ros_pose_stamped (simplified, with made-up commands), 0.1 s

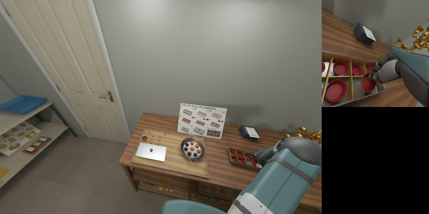R 553 -420 85, 14 -12 -98, 73 -66 18, 0, tips 15 40 125, 17 52 126, 6 44 67. Base. Camera 23 191 890, 76 16 -62, 21 -98 0
pose: {position: {x: 0.5533, y: -0.4204, z: 0.0847}, orientation: {x: 0.909, y: 0.406, z: 0.039, w: 0.084}}
gripper: {position: 0.0000}
thumb: {thumb_x: 0.0150, thumb_y: 0.0403, thumb_z: 0.1246}
index: {index_x: 0.0165, index_y: 0.0518, index_z: 0.1257}
middle: {middle_x: 0.0065, middle_y: 0.0436, middle_z: 0.0669}
base: {forward: 0.0000, left: 0.0000, turn_left: 0.000}

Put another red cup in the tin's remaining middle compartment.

pose: {position: {x: 0.5565, y: -0.4208, z: 0.0616}, orientation: {x: 0.909, y: 0.406, z: 0.039, w: 0.084}}
thumb: {thumb_x: 0.0159, thumb_y: 0.0471, thumb_z: 0.1226}
index: {index_x: 0.0173, index_y: 0.0461, index_z: 0.1240}
middle: {middle_x: 0.0064, middle_y: 0.0436, middle_z: 0.0667}
base: {forward: 0.0001, left: 0.0000, turn_left: 0.000}
